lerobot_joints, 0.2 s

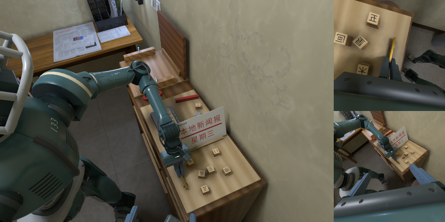R joints 71 42 -41 101 -65 89 -28, 429 -96 1230, -10 76 -64, 99 5 -10, 110. L joints 55 56 -83 112 -116 55 0, 417 171 872, 20 -33 -92, -85 -53 1, 6. Torso joints 471. Base. Camera 497 -215 1697, -18 65 -74, 98 17 -8
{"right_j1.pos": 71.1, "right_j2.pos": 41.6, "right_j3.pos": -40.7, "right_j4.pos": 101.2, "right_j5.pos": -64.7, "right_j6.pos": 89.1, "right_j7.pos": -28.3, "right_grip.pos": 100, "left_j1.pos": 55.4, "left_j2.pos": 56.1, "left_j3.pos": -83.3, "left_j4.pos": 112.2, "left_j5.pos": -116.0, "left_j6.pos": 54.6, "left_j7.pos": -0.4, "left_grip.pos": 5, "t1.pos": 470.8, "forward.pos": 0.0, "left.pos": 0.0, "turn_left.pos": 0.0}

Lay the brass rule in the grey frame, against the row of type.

{"right_j1.pos": 71.1, "right_j2.pos": 41.7, "right_j3.pos": -40.7, "right_j4.pos": 101.2, "right_j5.pos": -64.7, "right_j6.pos": 89.1, "right_j7.pos": -28.3, "right_grip.pos": 100, "left_j1.pos": 55.6, "left_j2.pos": 56.2, "left_j3.pos": -83.2, "left_j4.pos": 112.5, "left_j5.pos": -115.7, "left_j6.pos": 54.9, "left_j7.pos": -0.3, "left_grip.pos": 0, "t1.pos": 470.9, "forward.pos": 0.0, "left.pos": -0.2, "turn_left.pos": 0.0}
